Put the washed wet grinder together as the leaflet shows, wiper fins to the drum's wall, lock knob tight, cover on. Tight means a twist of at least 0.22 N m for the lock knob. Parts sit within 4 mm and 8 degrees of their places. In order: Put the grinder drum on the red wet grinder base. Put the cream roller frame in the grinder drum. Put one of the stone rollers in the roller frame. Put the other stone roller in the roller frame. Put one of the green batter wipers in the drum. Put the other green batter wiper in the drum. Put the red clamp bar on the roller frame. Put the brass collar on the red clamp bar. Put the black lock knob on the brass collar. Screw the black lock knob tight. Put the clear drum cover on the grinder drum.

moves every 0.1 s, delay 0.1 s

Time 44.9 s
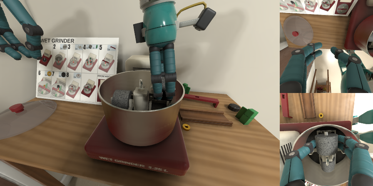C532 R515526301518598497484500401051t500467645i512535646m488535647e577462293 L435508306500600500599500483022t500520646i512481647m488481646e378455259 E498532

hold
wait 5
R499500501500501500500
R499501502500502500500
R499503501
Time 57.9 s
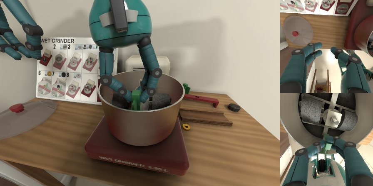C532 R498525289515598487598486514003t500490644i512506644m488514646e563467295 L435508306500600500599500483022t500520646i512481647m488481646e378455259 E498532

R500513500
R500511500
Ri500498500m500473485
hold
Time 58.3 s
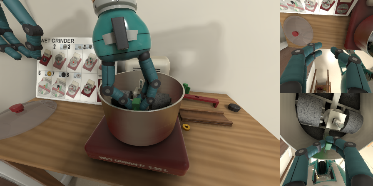C532 R498530289516598487598486515003t500490644i512506644m488514646e563470295 L435508306500600500599500483022t500520646i512481647m488481646e378455259 E498532

hold
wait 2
Rt500509496i500499500m500485494
Rt500501500i500499500m500499500
Rt500499500i500502500m500501500
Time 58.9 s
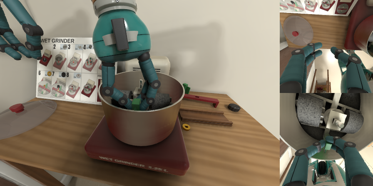C532 R498530289515598487598486515005t500489644i512506645m488515647e563469295 L435508306500600500599500483022t500520646i512481647m488481646e378455259 E498532

R500497500t500497500i500503500m500502500
R500486500t500497499i500505500m500503499
R501474501500501500500t500491500i500512501m500507499
R506466506502508500500t500491501i500512502m500507500
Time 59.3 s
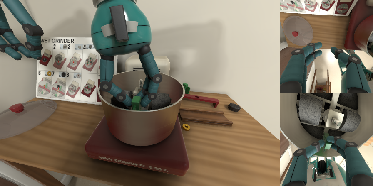C532 R498524289515598487598487514014t500485644i512512645m488519646e563466295 L435508306500600500599500483022t500520646i512481647m488481646e378455259 E498532

R513465512504517500500t500494501i500508501m500503500
R523473521507528500500t500493501i500508501m500503500
R530483528509538500500m500502500
R534491531509543501500e538487491
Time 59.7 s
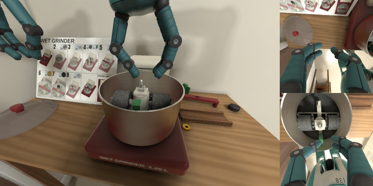C532 R507512298511599492595487473031t500476645i512522646m488524646e574458293 L435508306500600500599500483022t500520646i512481647m488481646e378455259 E498532

R534496531509544502500
R534498532509545502500
R534500532508545503500i500501500
R534499531507544505500
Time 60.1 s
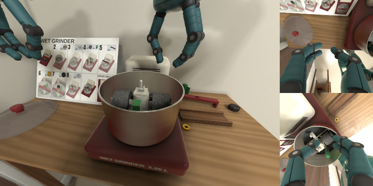C532 R520511310505600500564496423033t500474645i512524646m488525646e586456290 L435509306500600500599500483022t500520646i512481647m488481646e378455259 E498532

R535499531507544506500
R535499532506545507500
R534500531505545508500
R534500531504544509500
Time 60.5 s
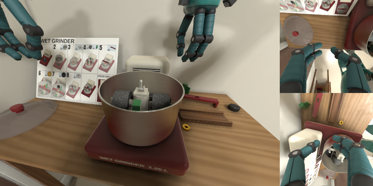C532 R537511325497599510492509401034t500474645i512525646m488525646e602456282 L435509306500600500599500483022t500520646i512481647m488481646e378455259 E498532

R534501532503543509500e519499487
R533504531503541510500
R530508530502538510500
R525512527501532509500
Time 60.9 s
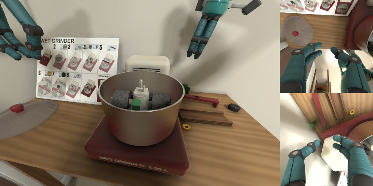C532 R549512337491598517440508420034t500474645i512525646m488525646e608456278 L435508306500600500599500483022t500520646i512481647m488481646e378455259 E498532

R520516523501524507500
R515519519501517505500
R511522516501513504500
R507525514500508502500
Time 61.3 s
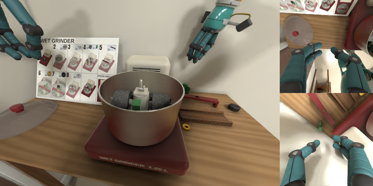C532 R558520348487597522415501447034t500474645i512525646m488525646e610462276 L435508306500600500599500483022t500520646i512481647m488481646e378455259 E498532

R504528512500504501500
R503529511
R502529510
R502529509
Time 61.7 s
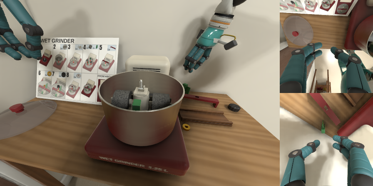C532 R559533353487597522413500450034t500474645i512525646m488525646e607469279 L435508306500600500599500483022t500520646i512481647m488481646e378455259 E498532

R501528509
R501526509
R501522508
R501513504
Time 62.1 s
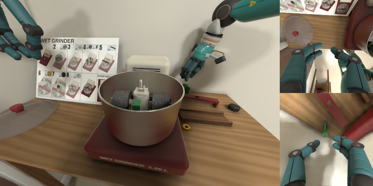C532 R560544357487597522413500450034t500474645i512525646m488525646e604475281 L435508306500600500599500483022t500520646i512481647m488481646e378455259 E498532

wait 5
Rt500499500
hold
hold
R500511501
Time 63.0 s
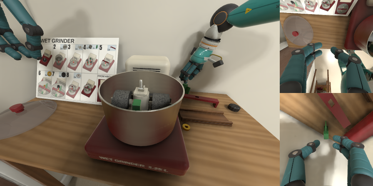C532 R560545357487597522413500450034t500474645i512525646m488525646e604475281 L435508306500600500599500483022t500520646i512481647m488481646e378455259 E498532

R500521501t500504500i500496500m500497500
R501525501500500500500t500505500i500495500m500496500
R501521501500501500500m500496500
R500512501t500505500i500495500m500496500
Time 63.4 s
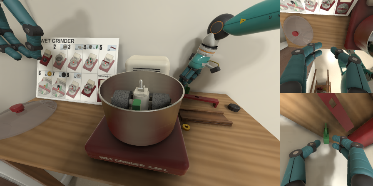C532 R560552358488597523413500451029t500477645i512522646m488523646e603479281 L435508306500600500599500483022t500520646i512481647m488481646e378455259 E498532

Rt500505500i500495500m500496500
Rt500505500i500495500m500496500
Rt500505500i500495500m500496500
Rt500505500i500495500m500496500
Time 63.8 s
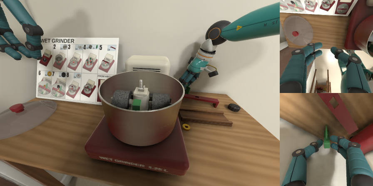C532 R560554358488597523413501451018t500483645i512517646m488518646e602481281 L435508306500600500599500483022t500520646i512481647m488481646e378455259 E498532

Rt500505500i500495500m500496500
R500498499t500499500i500501500m500499500
R499487496t500512494i500490496m500491497
R499474494t500525487i500480491m500482492
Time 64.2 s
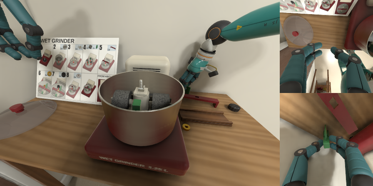C532 R560554358488597523413500451014t500485646i512515647m488516647e602480281 L435508306500600500599500483022t500520646i512481647m488481646e378455259 E498532

R499463492t500533479i500473486m500475487
R498458490t500531481e511475496
R498456490m500475488e510474495
R498457489i500473486e509477495
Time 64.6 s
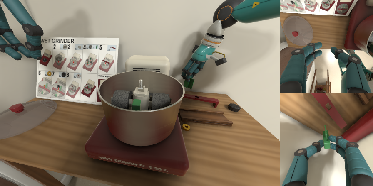C532 R560540354488597523413501451010t500488644i512514646m488515646e607472279 L435508306500600500599500483022t500520646i512481647m488481646e378455259 E498532

R497457489499498500500e507478495
R495458488499495499500
R491458487499490497500
R486462485498484496500
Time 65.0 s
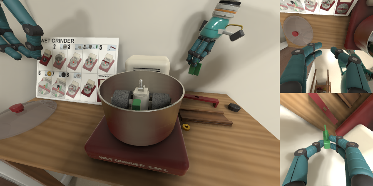C532 R558518348488597522416502446010t500488644i512514646m488515646e610460277 L435508306500600500599500483022t500520646i512481647m488481646e378455259 E498532

R478466483498475495500
R473471482497467493500
R469478482497461493500
R467483482496458494500
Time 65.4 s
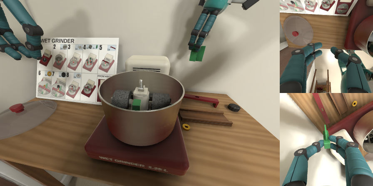C532 R549506341489598515439505421010t500488644i512514646m488515646e607455279 L435508306500600500599500483022t500520646i512481647m488481646e378455259 E498532

R466488482496457495500
R466490483496456496500
R467492484495456497500
R467492484495456499500
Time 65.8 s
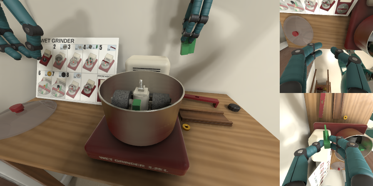C532 R535500333491600503500503400010t500488644i512514646m488515646e596453285 L435508306500600500599500483022t500520646i512481647m488481646e378455259 E498532

R467492483495456501500
R466492483495456502500
R466494483495457503500
R467498484494458505500
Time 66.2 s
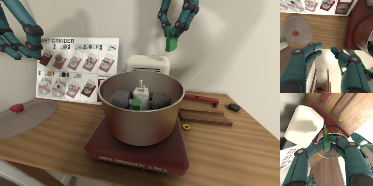C532 R520496326494599489562496421010t500488644i512514646m488515646e584453290 L435508306500600500599500483022t500520646i512481647m488481646e378455259 E498532

R470505485495460506500
R474513487495465506500e478501505
R482523491496475505500e485503503
R489530496498485503500
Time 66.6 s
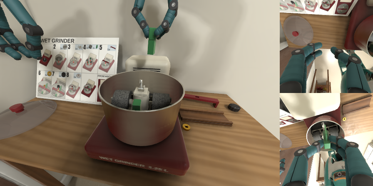C532 R507498319496597478595497470010t500488644i512514646m488515646e572455294 L435508306500600500599500483022t500520646i512481647m488481646e378455259 E498532

R495534499500493502500
R499536501
R501531501500500500500
R500525501t500529483
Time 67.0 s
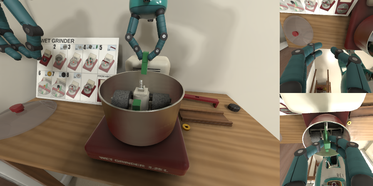C532 R504512318496597475599500484010t500488644i512514646m488515646e570462294 L435509306500600500599500483022t500520646i512481647m488481646e378455259 E498532

R500515500
hold
hold
hold
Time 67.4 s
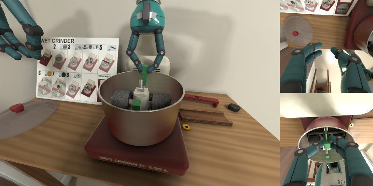C532 R504520318496597475599499484010t500488644i512514646m488515646e570465294 L435508306500600500599500483022t500520646i512481647m488481646e378455259 E498532

hold
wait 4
R498502501499501497500
R497504502499502494500
R497510502
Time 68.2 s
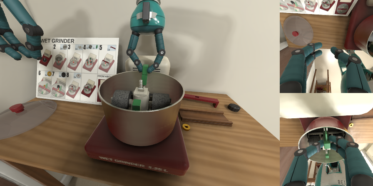C532 R504520319498597475599498483010t500488644i512514646m488515646e568465294 L435508306500600500599500483022t500520646i512481647m488481646e378455259 E498532

R499515500500500498500
R501517499
R500514500
R499511500
